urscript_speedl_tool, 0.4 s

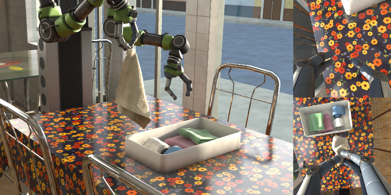R -67 239 1610, 9 99 -15, -82 -1 -57, 0, tips 0 -10 143, 12 5 145, -12 5 146. L 165 499 1895, 31 90 -31, -93 23 -28, 46, tips 0 32 145, 12 -31 147, -12 -31 147. Base. Camera 1391, 0 26 97, 100 -2 0

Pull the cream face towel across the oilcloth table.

speedl(in_tool([0.001, -0.174, 0.000, -0.01, -0.20, 0.08]), a=5) # right
rq_move(255) # right
set_thumb([0.000, 0.000, 0.000]) # right
set_index([0.000, 0.000, 0.000]) # right
set_middle([0.000, 0.000, 0.000]) # right
speedl(in_tool([0.000, 0.000, 0.000, 0.00, 0.00, 0.00]), a=5) # left
rq_move(161) # left
set_thumb([0.000, 0.000, 0.000]) # left
set_index([0.000, 0.000, 0.000]) # left
set_middle([0.000, 0.000, 0.000]) # left
set_base([0.000, 0.000, 0.000])
